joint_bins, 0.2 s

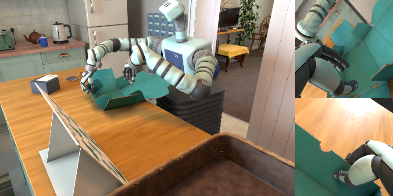R joints 99 42 -75 74 103 -81 89, 642 -53 46, -23 24 -94, 96 -8 -26, 0, tips 13 33 104, 18 42 105, 4 42 105. L joints 68 61 -24 103 139 -97 -1, 496 155 154, 3 -16 -99, -10 98 -17, 29, tips 13 -19 104, 18 -60 105, 3 -62 105. Torso joints 176. Base. Camera 912 1093 522, -44 -80 -41, -88 48 -1

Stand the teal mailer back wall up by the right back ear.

128 128 128 128 128 128 128 0 128 128 128 128 128 128 128 128 128 122 135 124 160 119 136 145 84 128 127 128 128 128 128 128 128 128 128 128 128 128
